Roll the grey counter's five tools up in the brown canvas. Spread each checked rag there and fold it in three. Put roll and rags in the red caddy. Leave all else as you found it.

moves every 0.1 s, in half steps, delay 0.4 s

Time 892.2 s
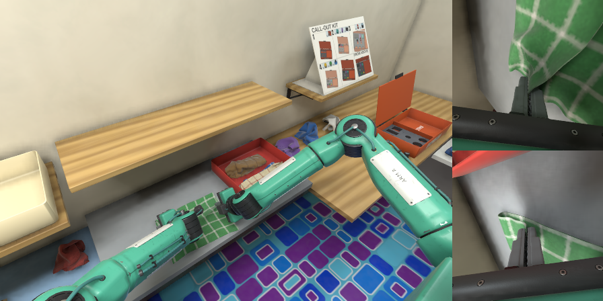C538 R492690407455570556538572441002e592601396 L441688381442567546538572442002e438609281

R510510494 L510518485
R510510494 L510518485
R508512493 L509518487
R506512497 L507520490
hold
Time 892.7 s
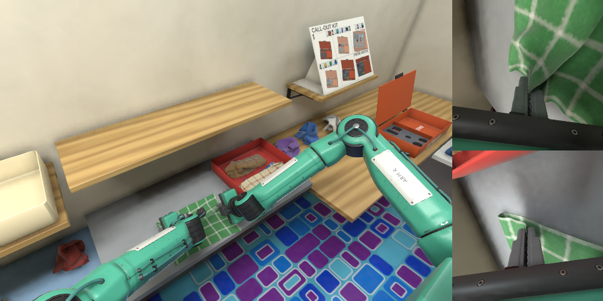C538 R493690406455569556538572442002e593601396 L443688379442567546538572442002e437609280

hold
R504510497 L505518491
R505510496 L507518488
R505510496 L507516486
R506510494 L510516485
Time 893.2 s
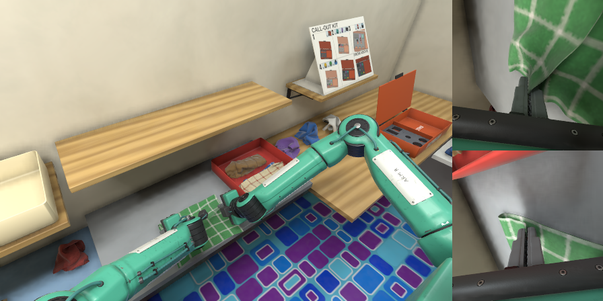C538 R494690405454569556538572442002e594601397 L445688377442567546538573443002e437609279

R506510494 L510516485
R506510494 L507516486
L507514486
R505510496 L507514486
R506510494 L507514486
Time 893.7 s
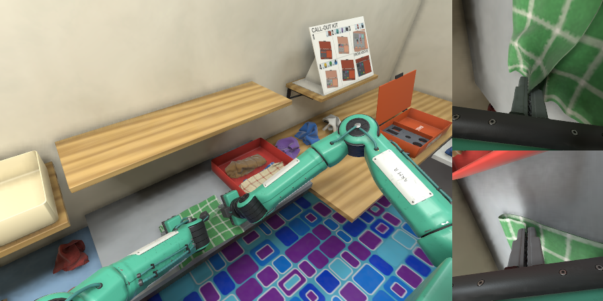C538 R495690405455569556538572442002e594601397 L446688375442567546538572442002e437609278

R506510494 L507514486
R506510494 L507514486
R506510494 L507514488
L505514491
L504514493496500500500
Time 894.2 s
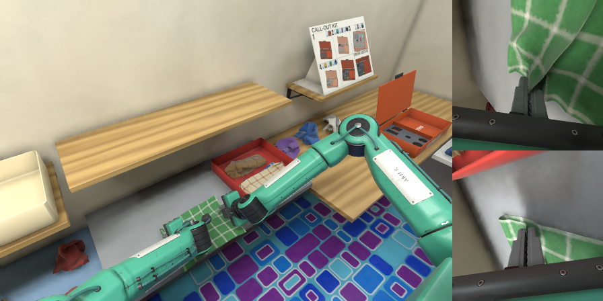C538 R495690404455569556538572442002e594601397 L448688373442567546538572442002e436609277

hold
hold
hold
L498514499
L496514503
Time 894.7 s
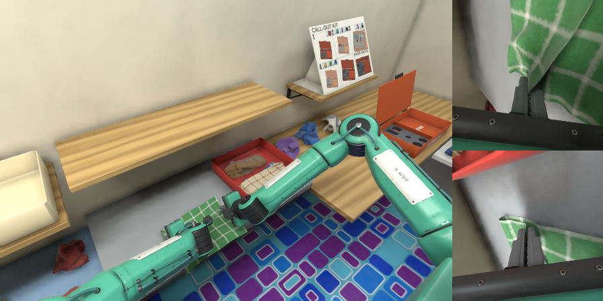C538 R496690403455569556538572442002e595601397 L449688371442567546538572442002e436609277

L493514505
R501508498 L492514507
L491514509
L492514507
R501506498 L494510503
R501502498 L495506502
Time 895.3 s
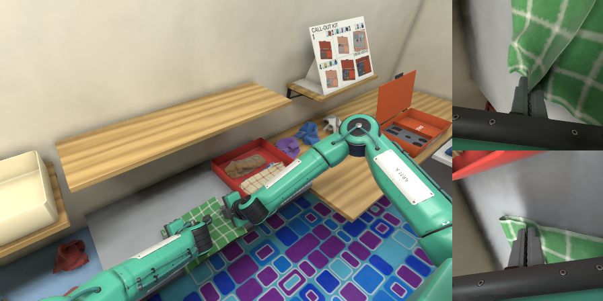C538 R496690403455569556538572442002e595601397 L448688372442568545538572441002e436609277

R501496498 L494502499
R501492498 L496498498e502494501
R501488498 L498494499
R503486499 L499490497
hold
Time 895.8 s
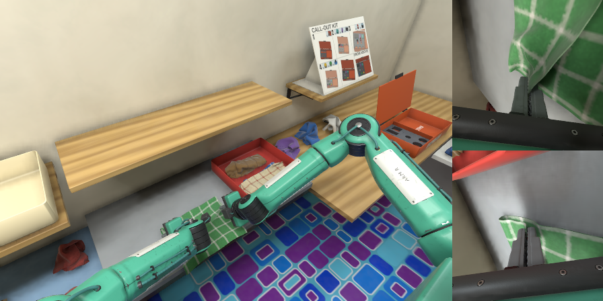C538 R496690403455570555539571441002e595600397 L447688373442568545538571441002e436609277

hold
hold
R501500498
hold
hold
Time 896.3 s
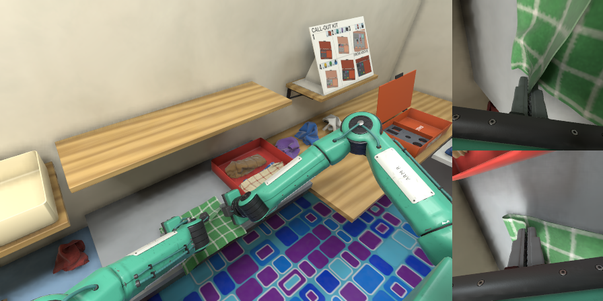C538 R496688403455570555539571441002e596599397 L446687373442568544538571441002e436607277

R501500498
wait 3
L503496499
hold
R501496498 L501494498
R504494497500500500512 L501492498500500500512
R504492497 L502490496
R504494497 L502492496
R505496496 L504494497
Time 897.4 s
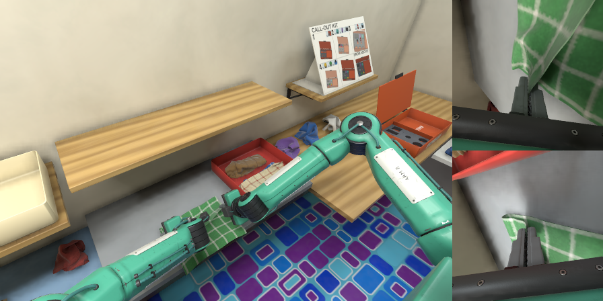C538 R496688403455570555539571441002e596599397 L446687373442568544538571441002e436607277

R503496495500500500506 L505496496500500500506
R503496495 L506496494
R506496494 L506496494
R508496493 L506496492
R506498492 L507498490
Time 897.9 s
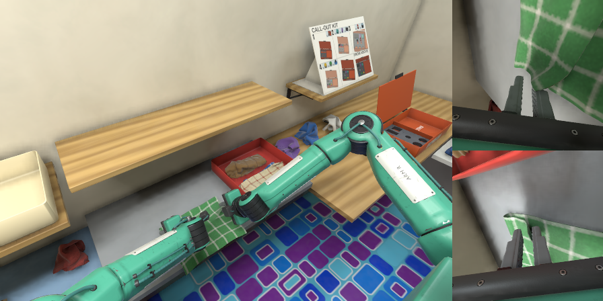C538 R496687403455570555539571441020e596598396 L447685373442568544538571441020e436606276

R507498490e496496498 L508498489
R509498487500500500503 L509498487500500500503
R512496486 L511496483500500500503
R513498484 L514498482500500500504
R515498481 L515498481
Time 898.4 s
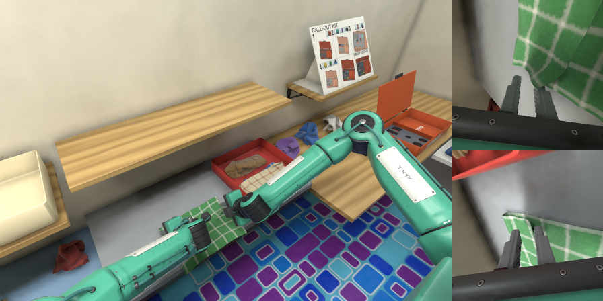C538 R497686401455570555539571441020e597598397 L448684371442568545538571441020e436606275

R517498480 L517498477
R518496478 L520496475
R520498475500500500509 L524496472500500500508e501494498
R525498470 L525498470501500498500e496494491
R526498468501500498500 L528498469503502495500e492500485
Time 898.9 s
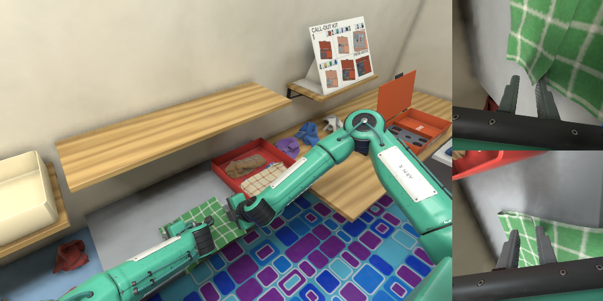C538 R501686397455570555539571441023e598597397 L451684366442569545538571441024e435605273

R526498468 L531498467506506494500e489504478
R525498466502500496500 L534498466506508492500e487504473
R528498465504500497500 L535498464506508489500
R527498467504500497500e491494495 L535498464507508490500
R525500470504500500500e490498497 L534498466507506490500
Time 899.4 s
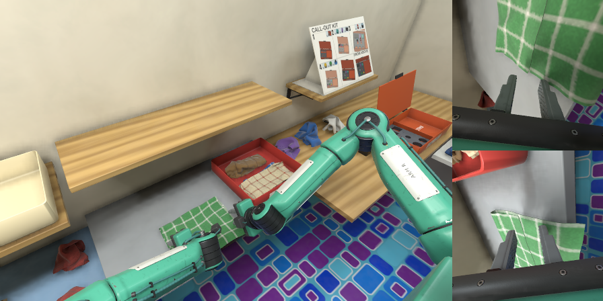C538 R506686390456571555539571441032e599596397 L457684359444569546539571441032e434604271

R520504475508500502500e486504497 L530502468508506493500
R517510482511500506500 L525506475512506499500
R509512487515500510500 L517510482515504506500
R506514492517502511500 L510514489517502511500
R505514496517502511500 L506516494518500514500
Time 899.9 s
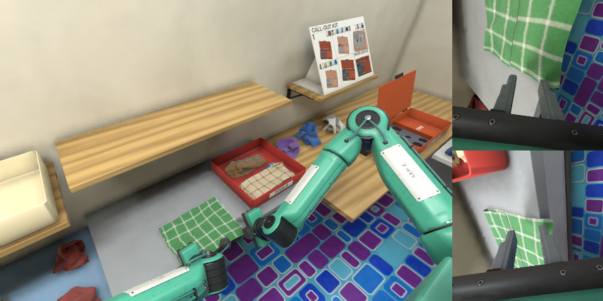C538 R513685381457569557540572443032e598594396 L466684350454570554541571443032e430606262

R505512496515500510500 L505516496518500514500
R505508496513500509500 L505512496516500513500
R504504497508500506500 L505506496510500507500
R501500498504500505500 L504502497505500503500
hold
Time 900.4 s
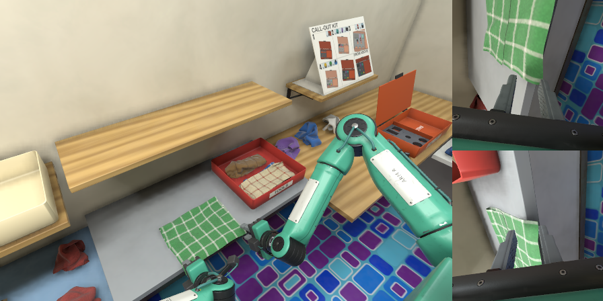C538 R516689378451556567533583455032e591602396 L471688345451557566534582454032e429616262

hold
hold
hold
hold
R502498501
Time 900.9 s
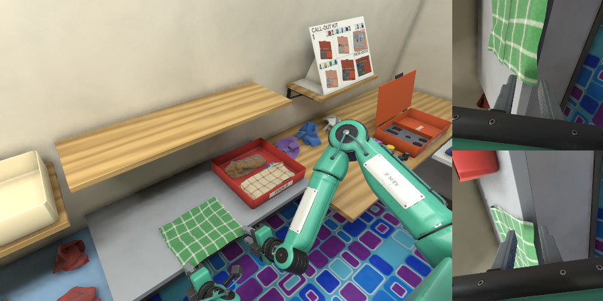C538 R516691378449550570529587459032e589605396 L471689345449550570530586460032e429619264

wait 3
R500500500 L500504500499500502506
R498504504501498498500 L499510502501500503508e501504507
R494506508 L494512506e503502508
R492506511500500500500 L492510511
R491506513 L489506517
R493504514 L488502519
R493502512 L490500515
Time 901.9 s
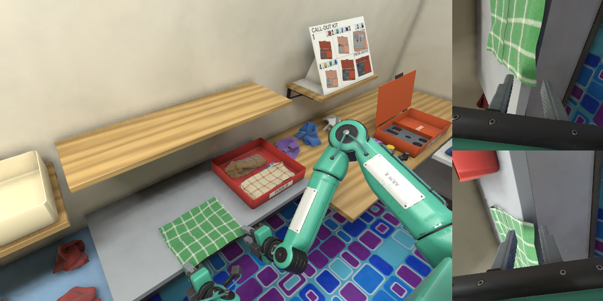C538 R515691378449550570530587460032e589605396 L471690345449550570529587460040e429619264

R495500509e498496499 L493498512500500500497
R498496504 L497494505
R500490500 L504488497500502500497
R502486496 L506484492
R505486496 L506482492500500500496
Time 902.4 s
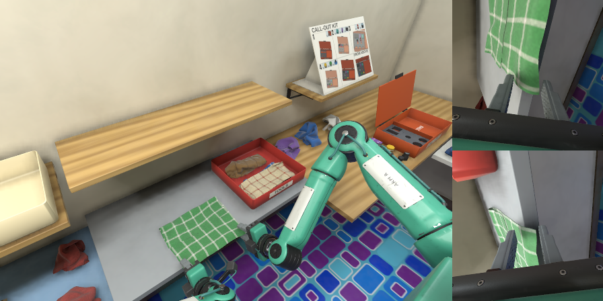C538 R512693382449550570530587460032e589605396 L467692350448550570529587460040e429619265

R505488496 L505484496
R504488497500500500496 L503486499500500500496
R503488499 L501490498
R501490498500500500493 L500492500500500500496
R501496498
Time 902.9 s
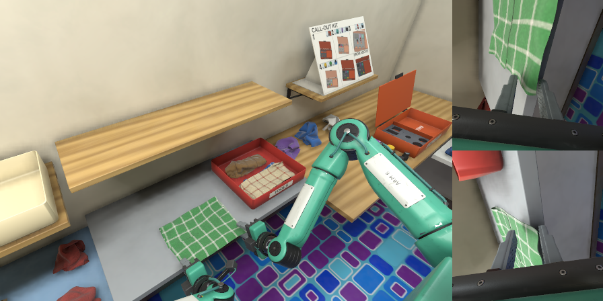C538 R512691382449550570530587460032e589603396 L468690349449550570529587460030e429618264

R503500499500500500494 L501496503500500500494
R503502499 L502500501
R504502497 L503502499
L504502497
R501500498
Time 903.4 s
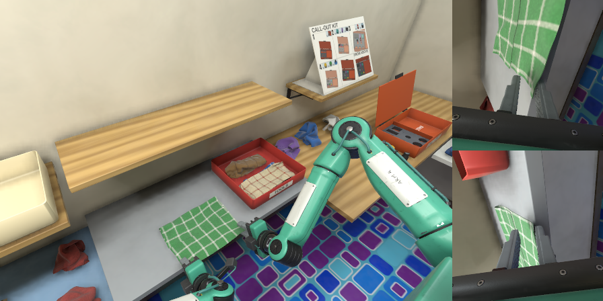C538 R512689382449550570530586460016e590602396 L467688349449550570529587460016e429616263

hold
hold
R503498499
R503498499502500501484 L501500498500500500484
R504502497 L502504496
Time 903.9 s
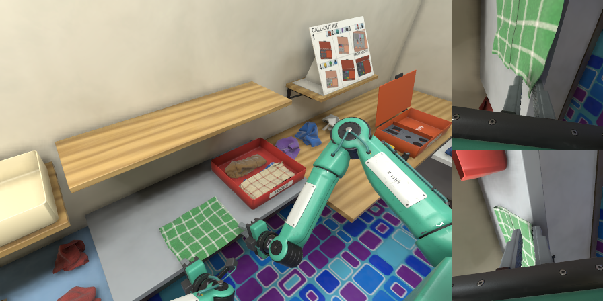C538 R513690382449550570530586460016e590603396 L468688349449550570529587460016e429617263

R506508494 L506508494
L506506494
L504502497
hold
hold
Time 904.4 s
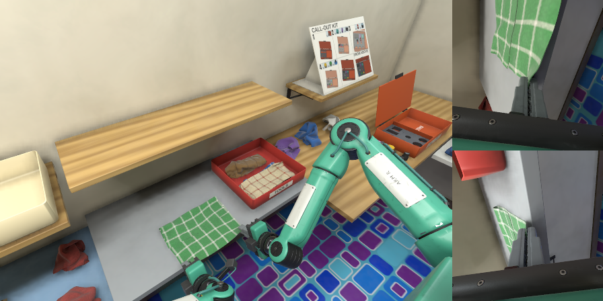C538 R513690381449550570530587460002e589604396 L468689349449550570530587460002e429618263

hold
R504498497 L504498497
R506494494498500499500 L506494494498500499500e503488504
R506490492496500498500 L507490490496500498500e504486502
R507486490495500497500 L508486489495500497500
R506482492491500495500 L507482490493500496500
R502476501488500493500e520468497 L503478499492500494500
